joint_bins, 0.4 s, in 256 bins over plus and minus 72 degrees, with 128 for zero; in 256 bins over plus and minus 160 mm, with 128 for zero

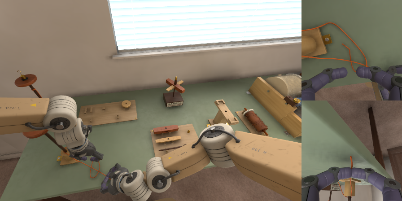R joints 48 -2 -112 83 -2 -47 -15, 303 130 13, 42 55 -72, -80 60 0, 0, tips 0 -6 130, 0 5 131. L joints 87 15 -116 96 -68 -10 -114, 366 189 71, 5 9 -99, -25 -96 -10, 13, tips 0 15 130, 0 -15 130. Torso joints 526. Base. Head -12 46. Camera 99 -16 656, 68 -15 -72, -21 -98 0

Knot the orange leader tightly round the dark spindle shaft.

128 128 128 128 128 128 128 0 128 128 128 128 128 128 124 132 129 118 134 131 128 23 128 127 128 128 129 128 128 128 128 128 128 128
